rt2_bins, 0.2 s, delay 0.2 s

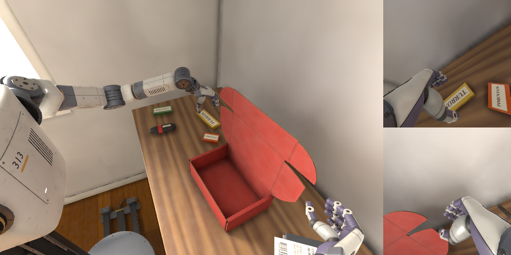R 725 -284 248, 33 90 -29, 94 -34 2, 32, tips 15 23 124, 21 70 125, 4 71 126, -12 71 122, -27 73 109. L 697 331 114, 3 1 -100, -100 -9 -3, 80, tips 15 1 124, 21 -94 126, 4 -94 125, -13 -94 122, -28 -95 107. Camera 383 -387 735, 21 69 -69, 94 -35 -6

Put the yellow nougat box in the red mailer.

0 128 128 128 128 129 129 169 128 128 128 128 128 128 128 128 128 128 128 128 128 128 128 130 131 126 127 128 132 44 128 128 128 128 128 128 128 128 128 128 128 128 128 128 128
